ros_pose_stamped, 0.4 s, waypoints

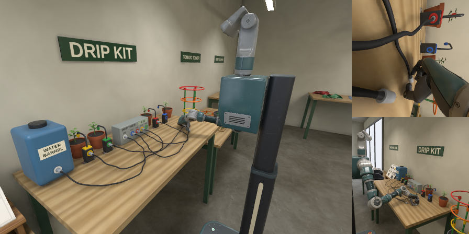R 517 -382 3, 8 -71 -69, 99 13 -1, 14, tips 17 26 106, 17 67 108, 7 44 74, -10 40 66, -21 39 59. Base. Camera -80 774 513, 48 -82 -31, -86 -52 2
pose: {position: {x: 0.5170, y: -0.3822, z: 0.0032}, orientation: {x: 0.607, y: 0.692, z: -0.262, w: 0.290}}
gripper: {position: 0.0145}
thumb: {thumb_x: 0.0169, thumb_y: 0.0261, thumb_z: 0.1062}
index: {index_x: 0.0172, index_y: 0.0675, index_z: 0.1075}
middle: {middle_x: 0.0065, middle_y: 0.0436, middle_z: 0.0745}
ring: {ring_x: -0.0102, ring_y: 0.0402, ring_z: 0.0657}
little: {little_x: -0.0212, little_y: 0.0393, little_z: 0.0594}
base: {forward: 0.0000, left: 0.0000, turn_left: 0.000}

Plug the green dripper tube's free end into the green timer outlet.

pose: {position: {x: 0.5173, y: -0.3813, z: -0.0013}, orientation: {x: 0.607, y: 0.692, z: -0.262, w: 0.291}}
gripper: {position: 0.0131}
thumb: {thumb_x: 0.0172, thumb_y: 0.0285, thumb_z: 0.1067}
index: {index_x: 0.0175, index_y: 0.0654, index_z: 0.1078}
middle: {middle_x: 0.0065, middle_y: 0.0436, middle_z: 0.0746}
ring: {ring_x: -0.0103, ring_y: 0.0402, ring_z: 0.0658}
little: {little_x: -0.0216, little_y: 0.0391, little_z: 0.0593}
